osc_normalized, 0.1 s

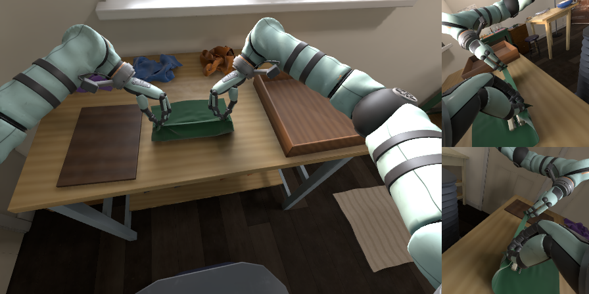R 550 -107 89, -40 4 -91, 4 100 3, 0, tips 13 35 102, 17 46 104, 4 47 103. L 552 64 90, -40 -4 -91, -3 100 -3, 0, tips 12 -35 103, 18 -46 105, 4 -46 105. Base. Camera 202 -16 489, 52 -14 -84, -18 -98 5

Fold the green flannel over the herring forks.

[0.018, 0.001, 0.001, 0.000, -0.007, -0.001, 1.00, 0.000, 0.000, 0.000, 0.000, 0.000, 0.000, 0.000, 0.000, 0.000, 0.019, 0.000, -0.001, 0.003, -0.010, 0.001, 0.99, 0.000, 0.000, 0.000, 0.000, 0.000, 0.000, 0.000, 0.000, 0.000, 0.000, 0.000, 0.000]
